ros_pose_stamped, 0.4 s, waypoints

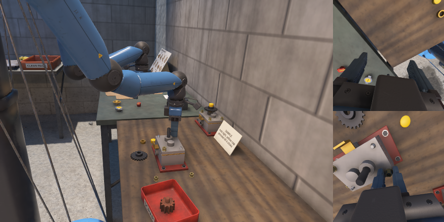R 498 56 88, 0 0 -100, 29 96 0, 21. L 395 347 171, 0 0 -100, -70 -71 0, 94. Base. Camera 257 -781 517, 22 91 -36, 97 -22 4
right_pose: {position: {x: 0.4981, y: 0.0559, z: 0.0884}, orientation: {x: 0.146, y: 0.989, z: 0.002, w: 0.000}}
right_gripper: {position: 0.0211}
left_pose: {position: {x: 0.3953, y: 0.3474, z: 0.1707}, orientation: {x: -0.925, y: 0.380, z: -0.002, w: 0.001}}
left_gripper: {position: 0.0940}
base: {forward: 0.0000, left: 0.0000, turn_left: 0.000}

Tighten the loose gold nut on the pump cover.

right_pose: {position: {x: 0.4981, y: 0.0555, z: 0.0887}, orientation: {x: -0.003, y: 1.000, z: 0.001, w: 0.001}}
right_gripper: {position: 0.0001}
left_pose: {position: {x: 0.3951, y: 0.3473, z: 0.1707}, orientation: {x: -0.925, y: 0.380, z: -0.002, w: 0.001}}
base: {forward: -0.0001, left: 0.0000, turn_left: 0.000}
